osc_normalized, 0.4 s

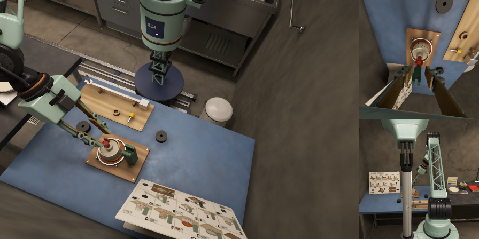R 927 120 194, 2 50 -86, -100 2 -1, 43. Camera 1091 401 830, -48 -4 -88, -33 94 13

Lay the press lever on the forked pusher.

[-0.380, -0.177, 0.089, -0.001, 0.004, 0.007, 0.51]
